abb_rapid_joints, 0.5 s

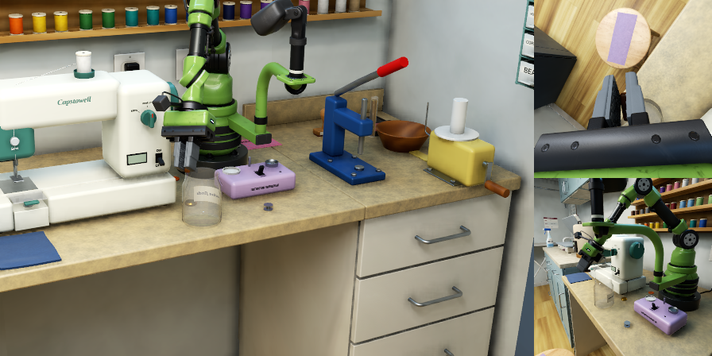R joints -57 39 105 -26 1 -139, 229 351 163, 31 47 -83, 68 -71 -15, 11. Camera 904 1867 781, -46 -81 -36, -88 48 4
MoveAbsJ [-57.1,39.3,105.4,-25.5,1.1,-139.1], vmax, fine, tool0;
g_MoveTo 10.7;

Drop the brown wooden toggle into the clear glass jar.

MoveAbsJ [-58.1,34.8,130.0,-0.5,-31.5,-164.2], vmax, fine, tool0;
g_MoveTo 0.0;
